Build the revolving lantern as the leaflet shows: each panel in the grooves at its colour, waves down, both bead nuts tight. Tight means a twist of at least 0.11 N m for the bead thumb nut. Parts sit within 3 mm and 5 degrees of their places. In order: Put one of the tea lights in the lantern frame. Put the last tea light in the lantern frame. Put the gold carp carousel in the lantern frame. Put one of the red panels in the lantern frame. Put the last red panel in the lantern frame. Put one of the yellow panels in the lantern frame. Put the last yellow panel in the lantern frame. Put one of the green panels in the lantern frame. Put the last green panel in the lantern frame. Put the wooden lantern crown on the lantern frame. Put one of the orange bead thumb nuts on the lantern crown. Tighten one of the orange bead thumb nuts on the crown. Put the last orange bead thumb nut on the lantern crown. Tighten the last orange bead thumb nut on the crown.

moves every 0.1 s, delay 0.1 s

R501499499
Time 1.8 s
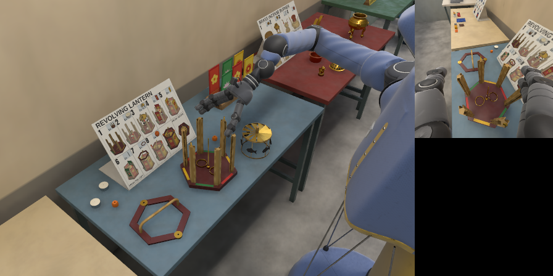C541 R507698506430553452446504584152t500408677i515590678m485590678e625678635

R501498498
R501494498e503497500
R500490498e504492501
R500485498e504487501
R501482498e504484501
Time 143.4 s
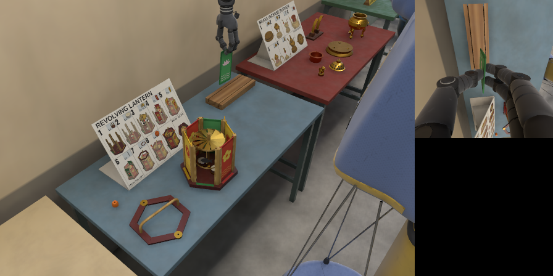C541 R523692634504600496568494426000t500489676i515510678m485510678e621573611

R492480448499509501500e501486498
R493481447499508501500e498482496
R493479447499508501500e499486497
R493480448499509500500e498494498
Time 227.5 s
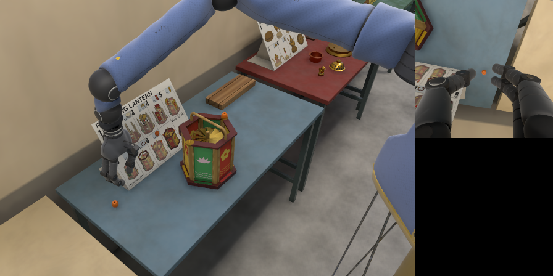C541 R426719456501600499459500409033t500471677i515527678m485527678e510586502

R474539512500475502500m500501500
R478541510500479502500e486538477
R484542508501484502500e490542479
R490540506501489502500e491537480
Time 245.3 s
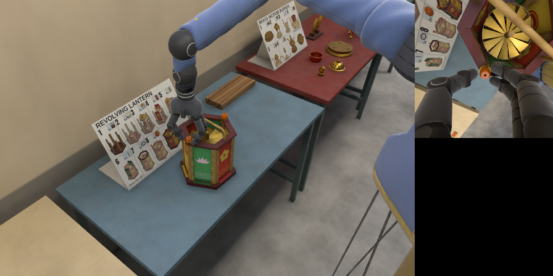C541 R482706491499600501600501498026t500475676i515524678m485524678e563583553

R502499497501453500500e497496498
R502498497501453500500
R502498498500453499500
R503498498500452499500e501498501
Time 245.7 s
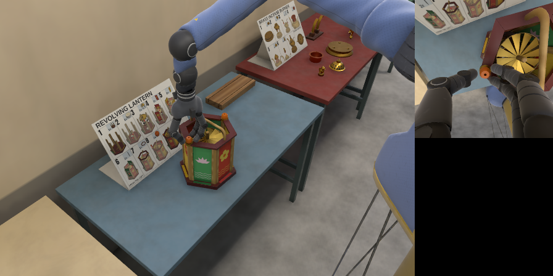C541 R483706491500600501576500565026t500475676i515524678m485524678e562582552

R502498499500452500500
R502498499500453500500
R503499499500453500500e499497499
R503498499500453500500t500502501i500498501m500497500
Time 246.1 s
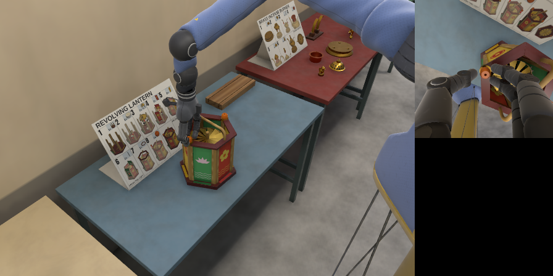C541 R483706490500600501512499599026t500475676i515524678m485524678e562580552

R503498499500459500500t500501500i500499500m500498499
R503499499500466500500t500501500i500499500m500498500
R501498500500479500500t500503499i500498499m500498499
Rt500505498i500496499m500496499
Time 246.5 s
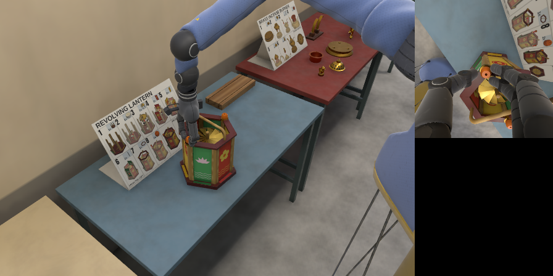C541 R484706490499600501456499590023t500476677i515523678m485522678e563580552

R501498499500499500500t500508497i500494498m500494498
Rt500500501i500500501m500500501
Rt500497502i500502501m500498501
Rt500498501i500500501m500501501
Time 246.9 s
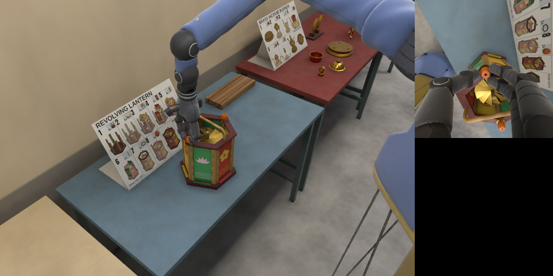C541 R484706491500600501453499588019t500478677i515521678m485519678e563580552

Rt500503499i500497499m500498499
Rt500507497i500494498m500496498
Ri500495498
R501498498500501500500t500505498i500494498m500495498
R501498498500509500500m500496499e499497499
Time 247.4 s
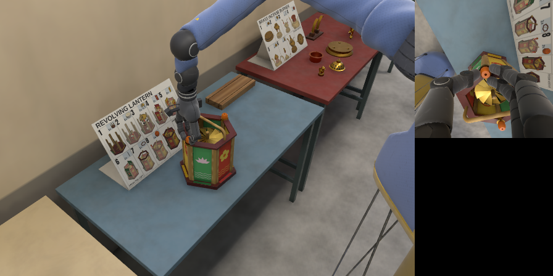C541 R484706491500600501454499589014t500481675i515520677m485517677e563580552

R501498498500520500500
R500498498500532500500
R500498499500541500500
R500498499500546501500e500503500
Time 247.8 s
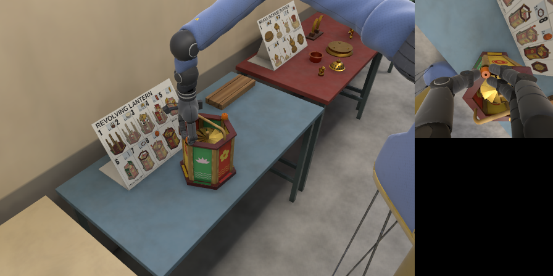C541 R483706490500600501489499599014t500482675i515519677m485517677e563581552

R500498499500547501500
R500498499500547500500t500505499
R500498500500548500500
R500498500500548500500e498503499
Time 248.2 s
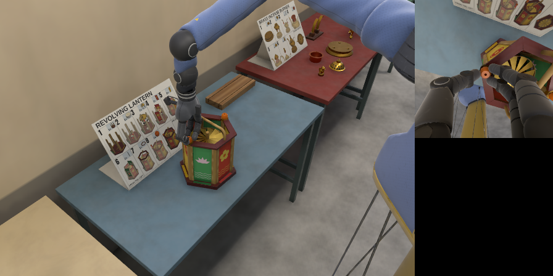C541 R483706490500600501558500582014t500481675i515519677m485517677e563582552

R500498500500548500500
R500498500501547501500
R501499501501548501500e501505501
R501498501500548500500
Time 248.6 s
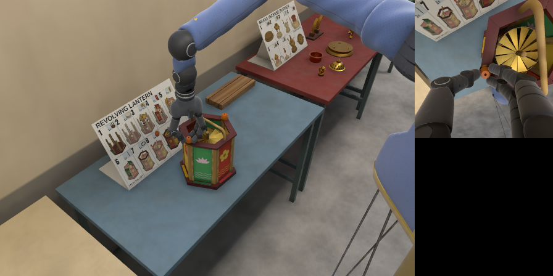C541 R482706491499600501598500521014t500481676i515519677m485516677e563583553

R501498501500547500500
R502499501500547501500e503503502
R502498501500547501500
R502498501500547500500
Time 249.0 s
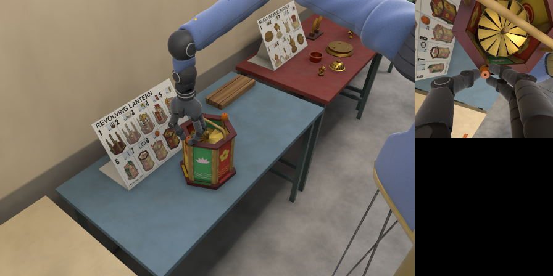C541 R482706492499600501587501450014t500481676i515519677m485516677e564585553

R503499501500546500500e500504500
R503499500500546500500
R503498500500546500500
R503498500500545500500e503503502
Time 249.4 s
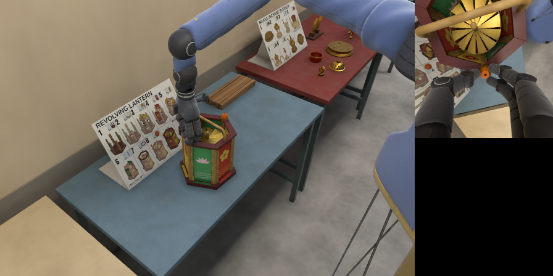C541 R482706492500600501533501405014t500481676i515519677m485516677e564586554

R504499499500545501500
R504498499500546500500
R504499499500546500500e500501500
R503499499500546500500
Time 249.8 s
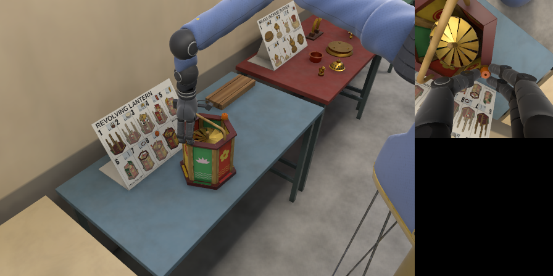C541 R483706492500600501463501407014t500482676i515519677m485517677e565587554

R503498498500545500500
R503499498500545500500
R502499498500546501500e500502500
R502498498500546501500
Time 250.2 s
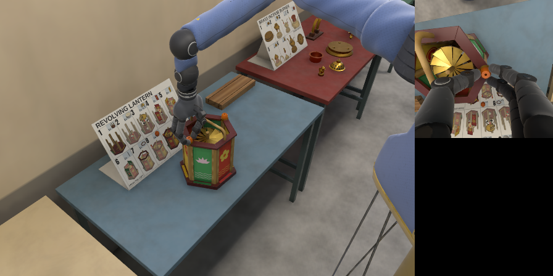C541 R484707492500600501412500453014t500482676i515519677m485517677e566588554

R502499497500545501500
R502499497500545500500
R501498498500543500500e499501500
R501499498500537500500
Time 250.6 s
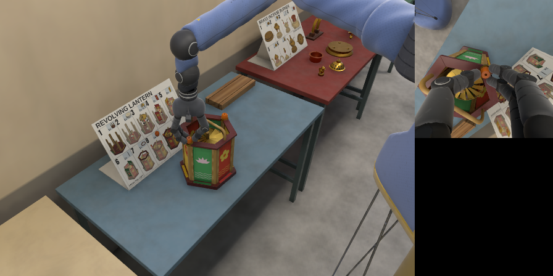C541 R484707491500600501402500521014t500482676i515519677m485517677e565589554

R501499498500526501500
R501498499500512501500
hold
hold
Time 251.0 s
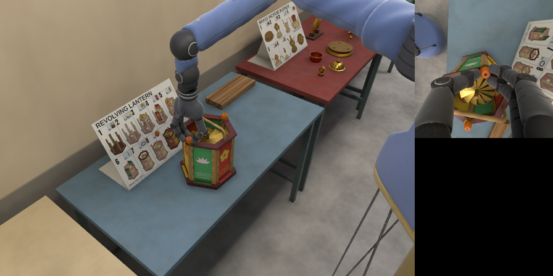C541 R484707491499600501414499550014t500482676i515519677m485517677e565590554

R501498499500500500500i500496499
Rt500502500i500498500m500499500
Rt500499500i500501500m500501500
Rt500498500i500502500m500502500
R501499499
hold
R501498499500499500500t500497500i500503500m500503500
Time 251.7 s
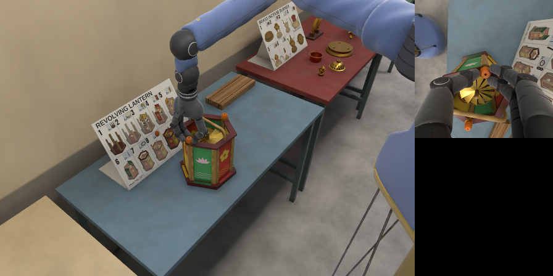C541 R484707491500600501414499550018t500480676i515521678m485518677e565590554

R501498499500490500500
R501498499500478500500i500502500m500503500
R501499500500467500500t500498500m500503500
R501499501500459500500t500498500e500496499
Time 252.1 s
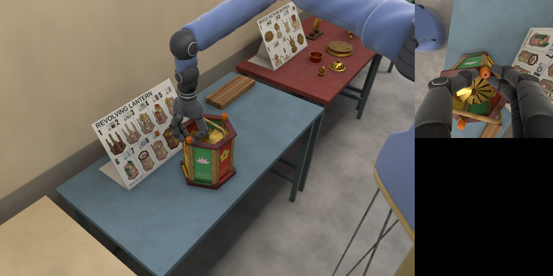C541 R484707491500600501404499529023t500477676i515524678m485521677e566590555

R501498501500455500500m500502501
R500497500500454500500
R501498500501454500500m500501501e499499499
R500499500501455500500
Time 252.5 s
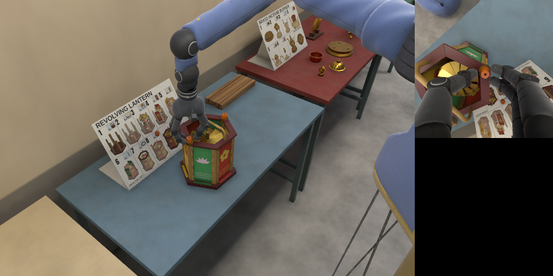C541 R484707492499600500408500461026t500475676i515523678m485524678e566588554

R499498500500455499500e496496498
R499498499500455499500
R500499499500454500500
R500499499501454500500
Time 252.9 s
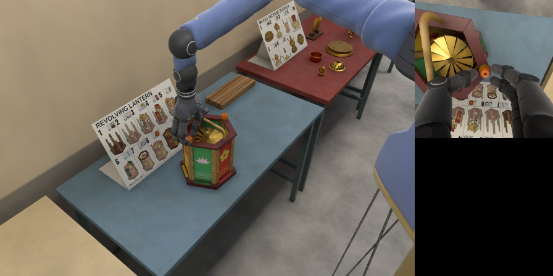C541 R483707492500600501455501411026t500475676i515524678m485524678e565587554

R499497499500455500500e498496499
R499498498500455500500
R500498498500455500500
R501499498500454500500
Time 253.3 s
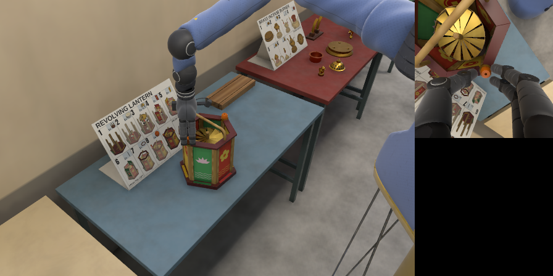C541 R482707492500600501523501403026t500475676i515524678m485524678e564586553

R500498498500453500500e499497499
R500498497500453500500
R501497497501453500500
R501498497501452500500e496496498
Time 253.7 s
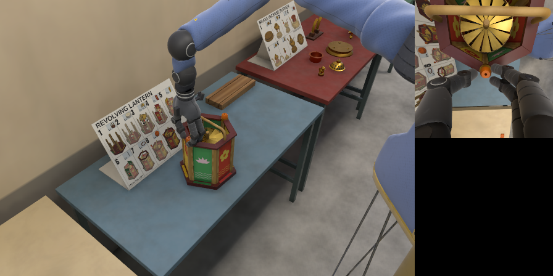C541 R482706491500600501582501443026t500475676i515524678m485524678e563585553

R501499497500452500500
R502499497500453500500
R503499498500453500500e498498498
R502498498500452500500
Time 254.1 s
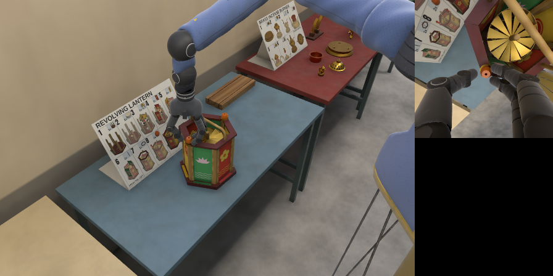C541 R482707490500600501599500513026t500475676i515524678m485524678e562583552

R502498498500452500500
R503498498500453500500e498497498
R503498498500453500500
R503498498500452500500
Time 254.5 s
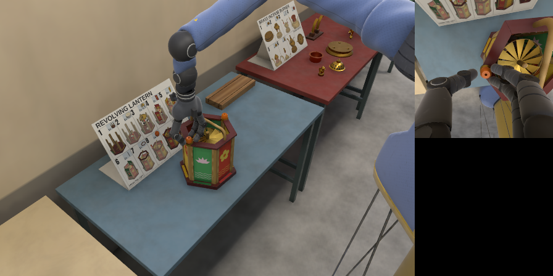C541 R483707490500600501565500576026t500475676i515524678m485524678e562581552

R503499499500452500500e501498500
R503498500500453500500
R503497500500454500500m500499500
R503498500501459500500m500498499
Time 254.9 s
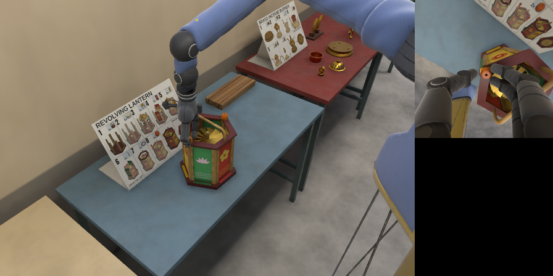C541 R483707490499600501497499600026t500475676i515524678m485524678e563580552

R502499500501465500500t500503499i500498500m500496499e497497498
R501499499500477500500t500500501i500500501m500499499
R500498499500491500500t500503500i500498500m500498500
Rt500505499i500496499m500496499
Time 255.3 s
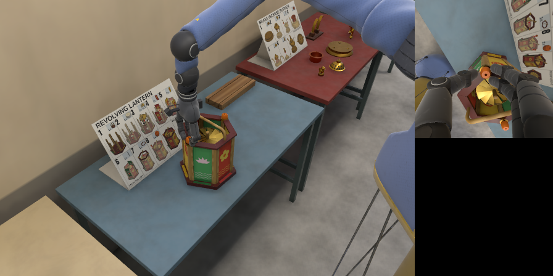C541 R484707490499600501454499589024t500476676i515523678m485521677e562579552

R502498499500500500500t500501500i500499500m500500501
R502498499t500503499i500497499m500498500
Rt500503501i500501501m500497501
Rt500503501
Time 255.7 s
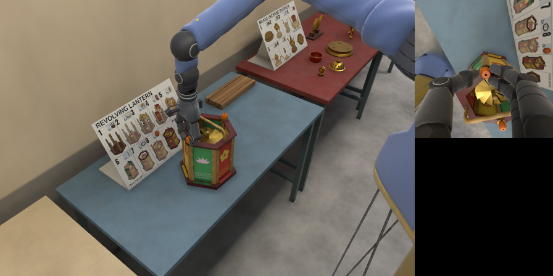C541 R484707490499600501454499589019t500479676i515521678m485520678e562579552

Rt500503501m500496500
Rt500500499i500499500m500499500
Rt500503498i500496498m500497498
hold
Ri500497499
R501498498500507500500t500504499m500497499
R501498498500518500500
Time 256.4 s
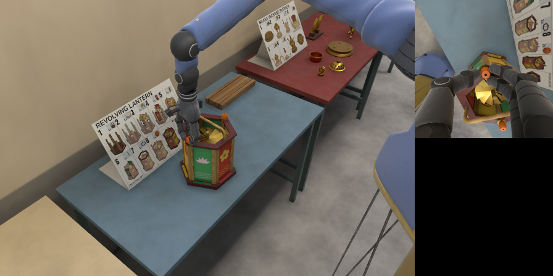C541 R484707490500600501455499590015t500481676i515521677m485517677e562579552

R500498498500530500500i500497499
R500498498500539501500i500496499m500496499e499501499
R500498498500544501500t500505498i500495499m500495499
R499498499500546500500t500506498
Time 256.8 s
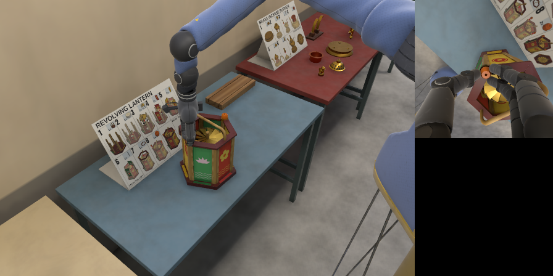C541 R483707490499600501504499600014t500482676i515521678m485517678e562580552

R499498499500546500500m500495498
R500498499500546501500i500495499m500494498e500504500
R500498499500547501500t500506498
R500498500500548500500
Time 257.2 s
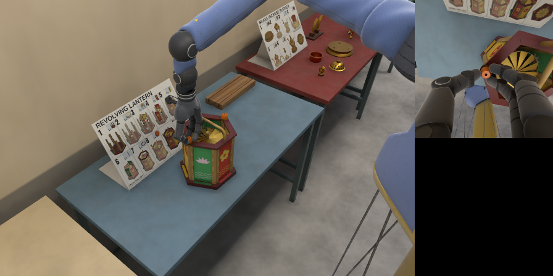C541 R483707490499600501568500573014t500482676i515520678m485517678e562582552

R500499500500548500500e499504500
R500499500500548501500
R500498500500548501500
R500498500500548500500e501503501
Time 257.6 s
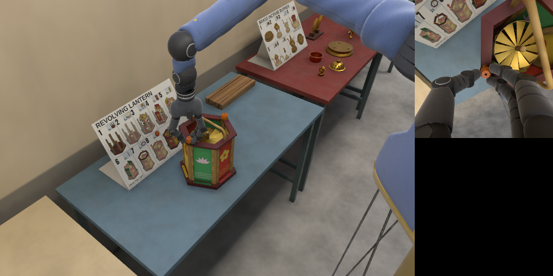C541 R482707491499600501600501507013t500482676i515520678m485516678e563584553

R501499500500547500500
R501498500500547500500
R501498501500548501500e500503500
R502499501500548501500
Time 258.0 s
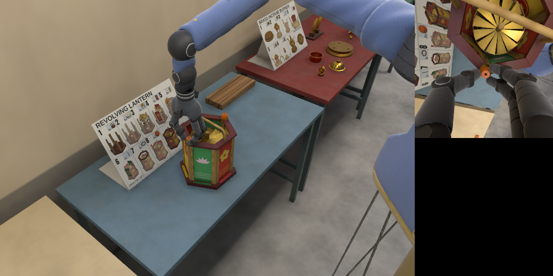C541 R482707491500600501579501438013t500482676i515520678m485516677e563585553

R502499500500547500500
R502498500500546500500
R502499500500545501500t500507497m500497499e502502501
R503499500500545501500
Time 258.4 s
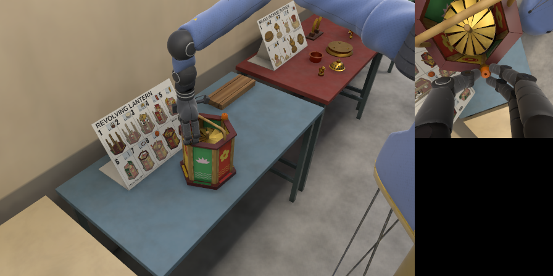C541 R482707492500600501519501402013t500482676i515520678m485515677e564586554

R503498499500546500500
R503499499500546500500
R503499499500546501500e502502500
R503498498500546501500
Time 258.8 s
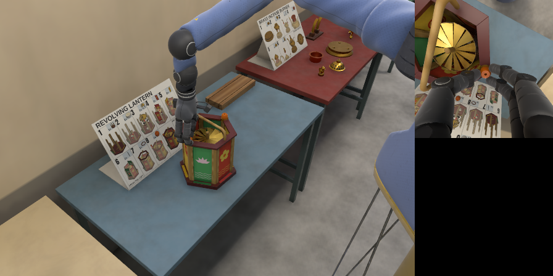C541 R483707492500600501450501413013t500482676i515520678m485516677e565587554

R503498498500546500500
R502499498500545500500
R502499497500545500500e500501501
R502498497500546501500
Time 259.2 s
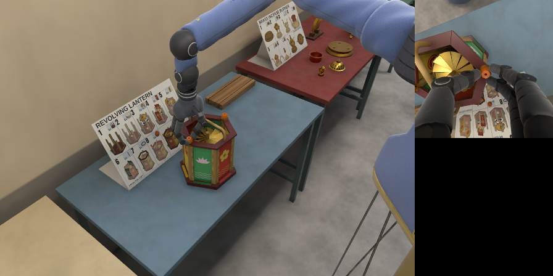C541 R484707492500600501406500466013t500482676i515520678m485516677e565589554

R502499497500546501500
R502499497500544500500e500502501
R501498497500538500500
R501499497500529500500
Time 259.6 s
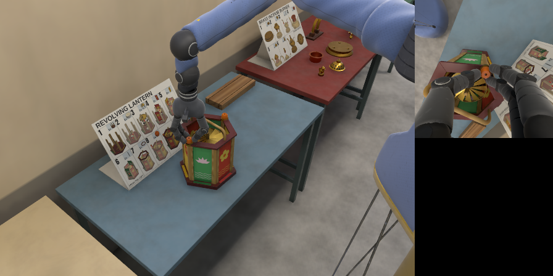C541 R484707491500600501406500533013t500482676i515520678m485516677e565589554

R501499498500515501500
hold
hold
Rt500506498m500497499
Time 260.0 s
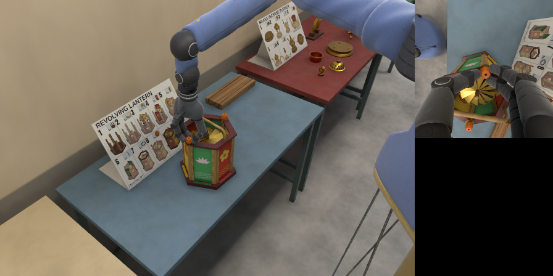C541 R484707491499600501414499551013t500482676i515520678m485516677e565590554

Rt500503499i500498499m500499499
Rt500499500i500501500m500501500
Rt500498500i500502500m500502500
Rt500498500i500502500m500502500
Ri500502500m500502500
R501498499t500499500
R501497499t500497500i500502500m500504500
R500497498m500503500
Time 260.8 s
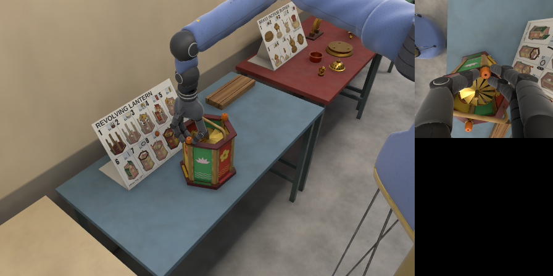C541 R484707491499600501414499551019t500479676i515523678m485519677e565590554

R500497498500492500500m500504500
R501498499500481500500t500498500
R502498500500469499500t500498501
R502498501500459499500e500496500
